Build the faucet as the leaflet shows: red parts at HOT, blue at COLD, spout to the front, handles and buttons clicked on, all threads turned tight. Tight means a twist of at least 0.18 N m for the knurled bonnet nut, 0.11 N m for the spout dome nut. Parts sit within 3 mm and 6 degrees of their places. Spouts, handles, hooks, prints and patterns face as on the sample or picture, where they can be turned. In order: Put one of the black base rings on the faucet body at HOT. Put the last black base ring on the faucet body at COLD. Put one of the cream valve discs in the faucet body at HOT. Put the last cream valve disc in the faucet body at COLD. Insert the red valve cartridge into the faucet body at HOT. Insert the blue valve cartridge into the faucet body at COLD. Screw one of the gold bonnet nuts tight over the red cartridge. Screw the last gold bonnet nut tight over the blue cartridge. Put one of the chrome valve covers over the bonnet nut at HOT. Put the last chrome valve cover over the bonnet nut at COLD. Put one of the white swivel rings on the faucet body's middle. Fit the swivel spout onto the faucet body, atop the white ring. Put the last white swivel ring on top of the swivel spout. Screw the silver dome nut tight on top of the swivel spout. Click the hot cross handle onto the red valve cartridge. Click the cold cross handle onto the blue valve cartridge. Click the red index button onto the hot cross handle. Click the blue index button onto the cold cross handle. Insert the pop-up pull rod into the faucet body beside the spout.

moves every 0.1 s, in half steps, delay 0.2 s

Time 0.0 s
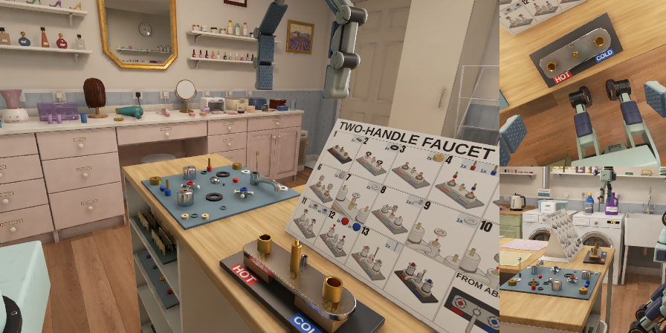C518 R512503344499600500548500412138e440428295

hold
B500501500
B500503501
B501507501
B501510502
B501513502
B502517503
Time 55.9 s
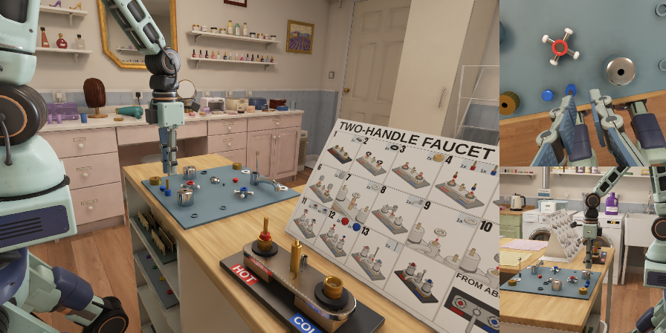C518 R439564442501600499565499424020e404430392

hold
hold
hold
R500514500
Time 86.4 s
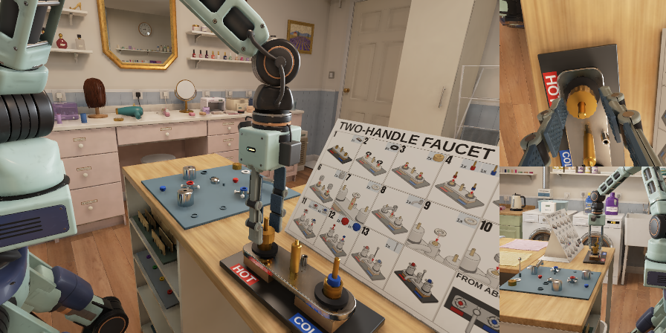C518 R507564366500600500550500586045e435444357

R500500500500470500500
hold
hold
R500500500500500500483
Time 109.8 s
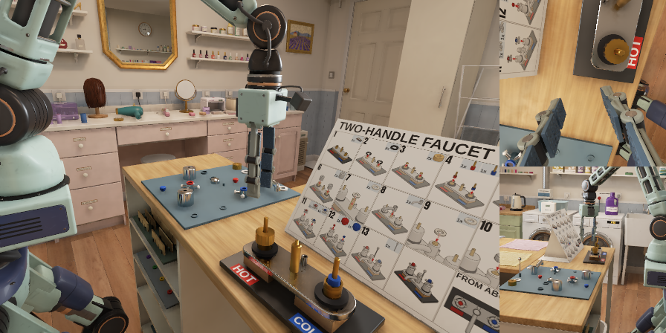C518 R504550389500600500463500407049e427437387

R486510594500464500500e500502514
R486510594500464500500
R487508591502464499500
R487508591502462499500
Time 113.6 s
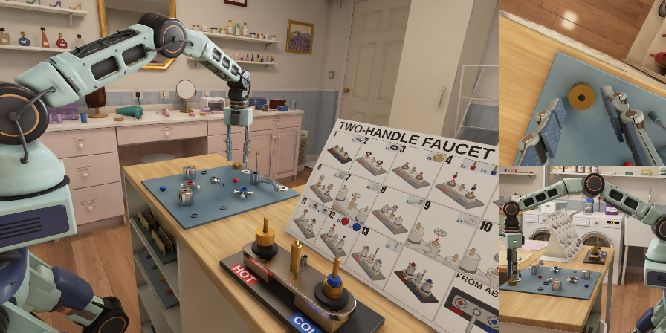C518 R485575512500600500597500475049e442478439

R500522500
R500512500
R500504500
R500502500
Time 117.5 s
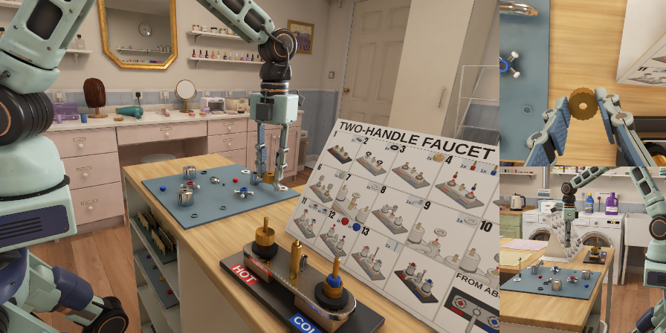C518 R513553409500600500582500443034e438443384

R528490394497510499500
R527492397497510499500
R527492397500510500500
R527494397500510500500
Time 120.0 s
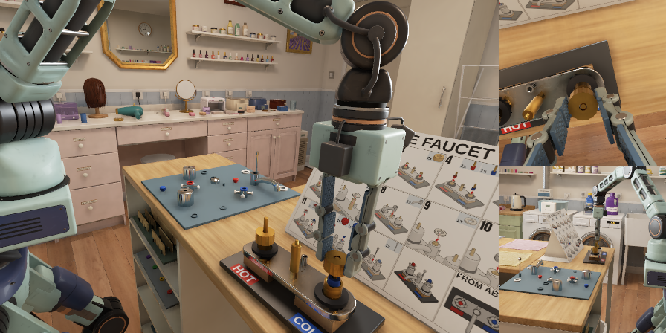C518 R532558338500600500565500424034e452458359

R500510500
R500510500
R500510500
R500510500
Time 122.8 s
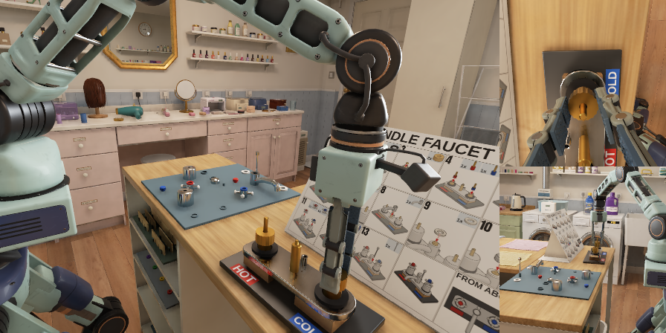C518 R532564338500600500427500432034e457461370

R502502503502608499500
R502502503502606499500
R502502503501606497500
R502502503499608498500
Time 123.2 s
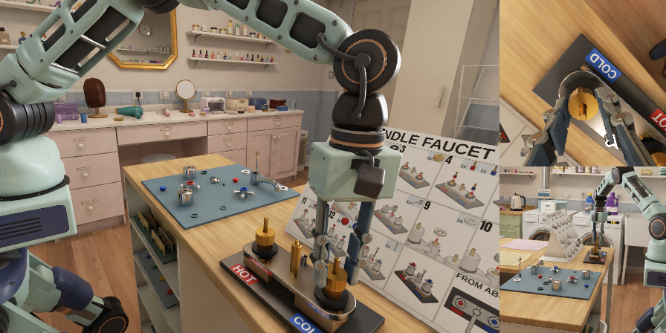C518 R532564338499600500400499506034e459463375

R502502503499608498500
R503502505501606497500
R505502504501606497500
R505502504499606498500
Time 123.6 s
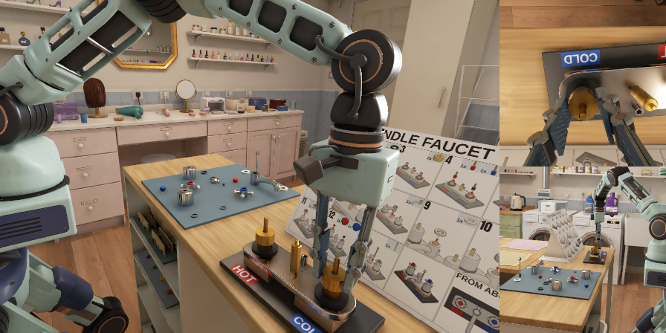C518 R532564338499600500436499577034e461465380

R505502504499602498500
R504502502499580498500
R504502502499552498500
R504502502499526498500
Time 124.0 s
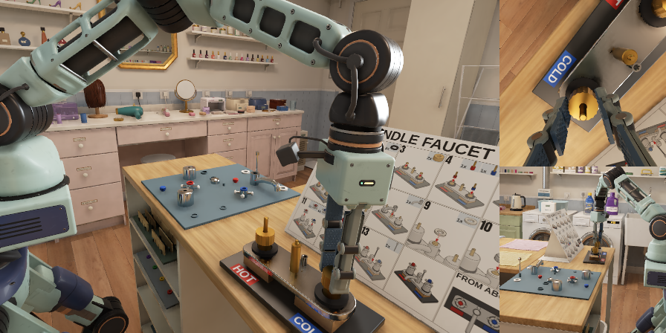C518 R532564338499600500508500600034e463468385

hold
hold
R500500500500500500500
hold
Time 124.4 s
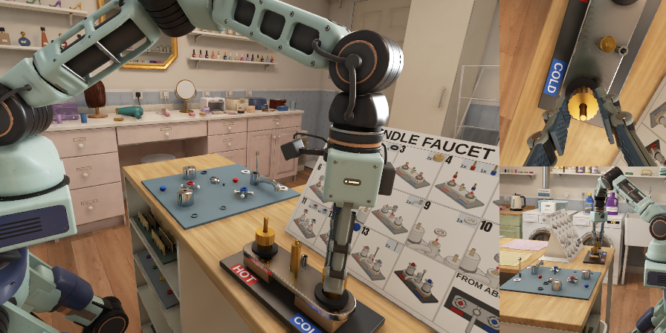C518 R532564338499600501526500597034e463469385

hold
hold
R500500500500500500510
hold
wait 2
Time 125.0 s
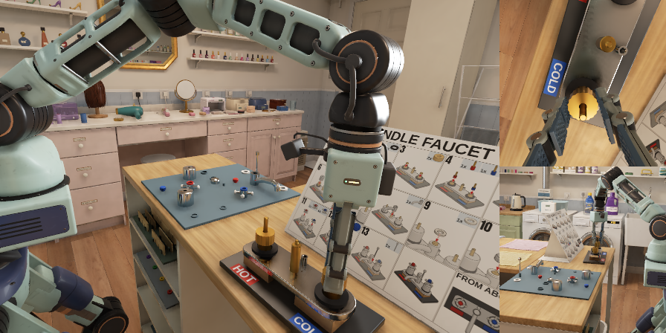C518 R532564338499600501526499597044e463469385

R500500500500496500500
R503502501499472498500
R503502501499444498500
R503500501500418500500
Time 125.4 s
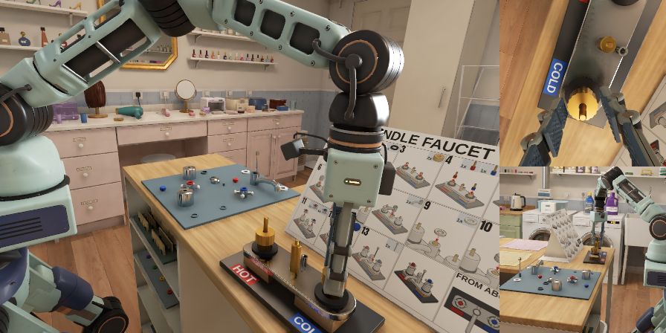C518 R532564338500600500517500599044e463468385

R502500499500402500500
R500500500500394500500
R498500501500394500500
R500498500500394500500
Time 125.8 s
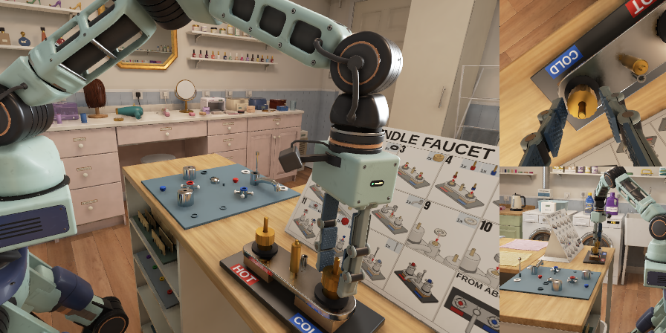C518 R532565338500600500450500587044e461465381

R502500499500394500500
R500500500500392500500
R500500500500394500500
R500500500500394500500
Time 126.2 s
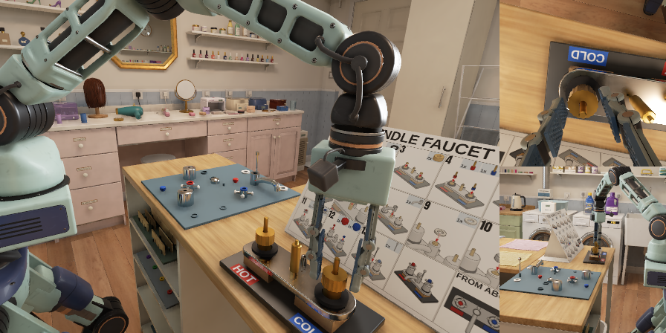C518 R532564338500600500403500523044e459463375

R500498500500394500500
R500498500500392500500
R500500500498394501500
R499502498498394501500
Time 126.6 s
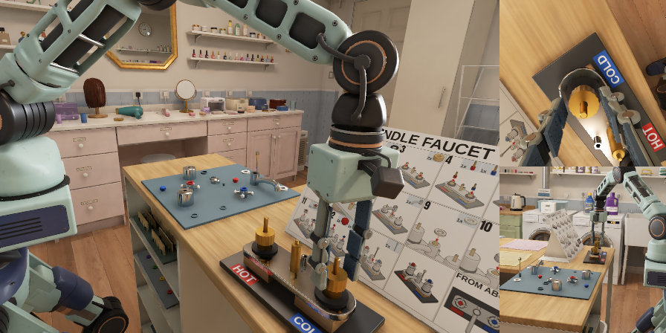C518 R532564338500600500416500446044e457461370

R500500500500396500500
R500500500500394500500
R500500500500394500500
R500500500500392500500
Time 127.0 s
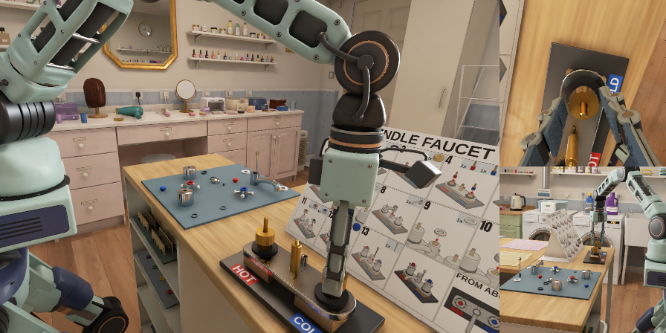C518 R532564338500600500481500402044e455460365

R500500500500394500500
R500500500498394501500
R500500500498394501500
R500500500501396502500
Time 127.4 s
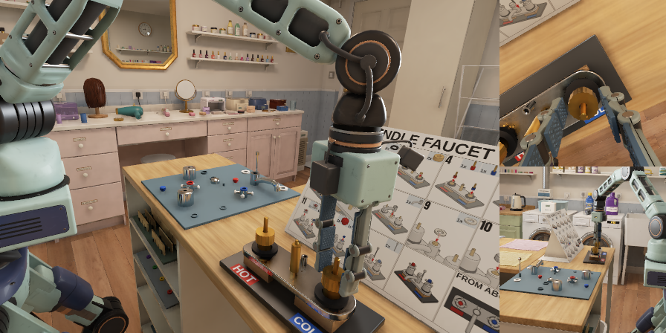C518 R532564338500600500559500419044e454460359

R499500498501396502500
R500500500500394500500
R500500500500392500500
R500500500500394500500
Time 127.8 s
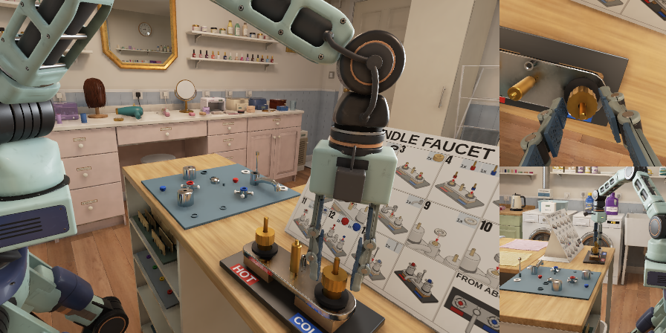C518 R532564338500600500599500486044e452460353

R500500500500392500500
R498500501500392500500
R500500500500396500500
R500500500500416500500
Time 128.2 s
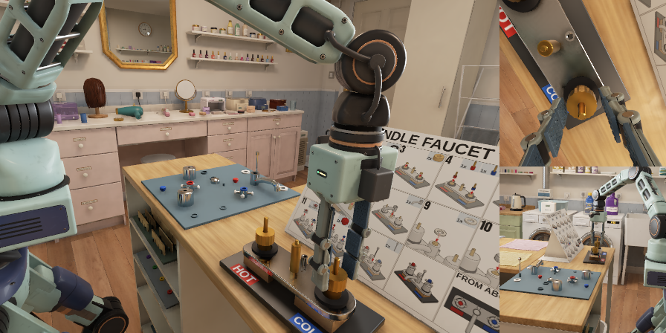C518 R532564338500600500578500562044e451462348

R500500500500444500500
R500500500500468500500
hold
hold
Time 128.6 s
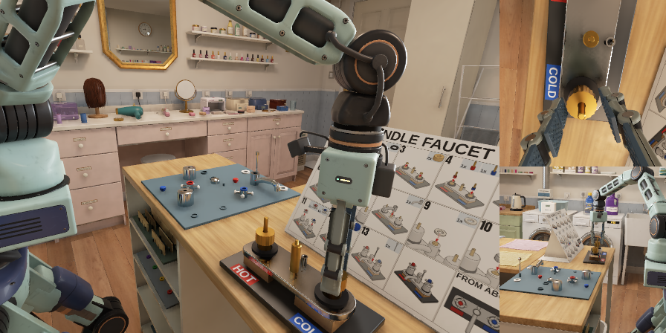C518 R532564338500600500541500591044e450463345

R500500500500502500484
hold
hold
hold
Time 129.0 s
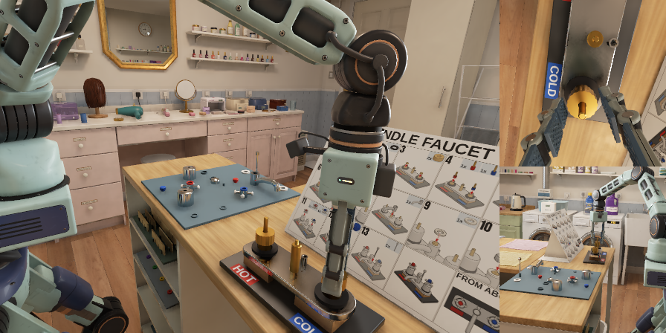C518 R532564338500600500541500591036e450463345

R501500502
hold
R501500502500502500500
R501500502500524500490
R501500502500556500500
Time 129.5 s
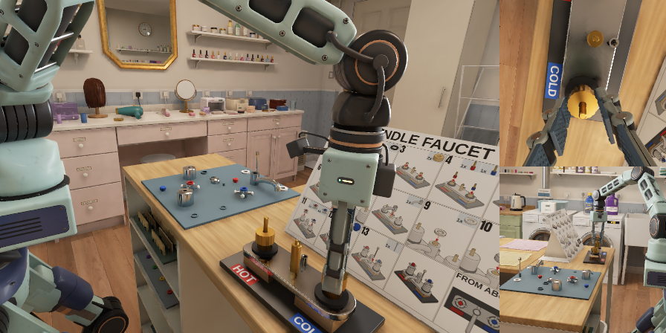C518 R532564338500600500542500591035e450463345

R501500502500582500500
R501500502500598500500
R501500502500606500500
R501500502500606500500
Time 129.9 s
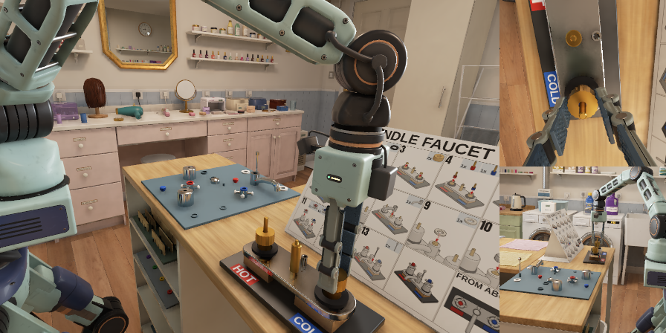C518 R532564338500600500578500562034e451462349

R501500502499606498500
R501500502499606498500
R501500502502606499500
R501500502501608497500
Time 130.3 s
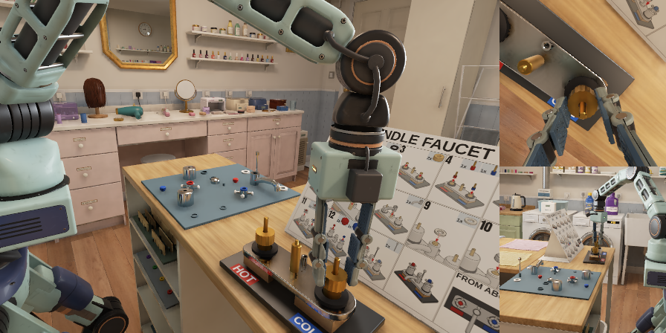C518 R532564338499600500599500487034e453460355

R501500502499608498500
R501500502500606500500
R501500502499606498500
R501500502499608498500
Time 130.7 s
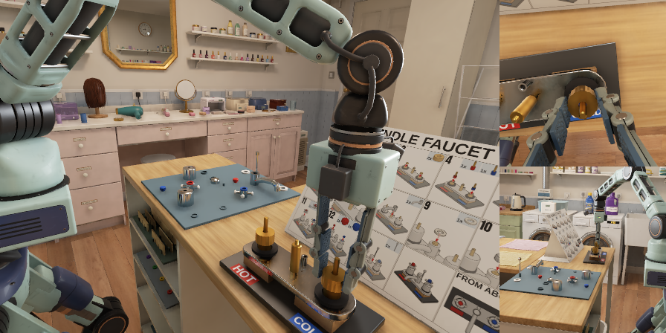C518 R532564338500600500559501419034e454460360

R501500502500606500500
R503500501500606500500
R503500501499606498500
R503500501499606498500
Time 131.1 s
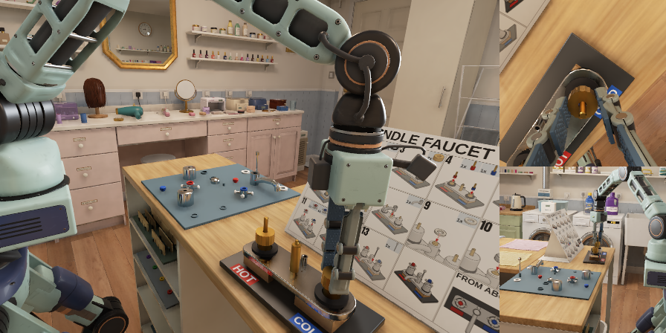C518 R532564338500600500482500402034e456460366

R503500501500606500500
R503500501500608500500
R503500501499608498500
R501500502499606498500
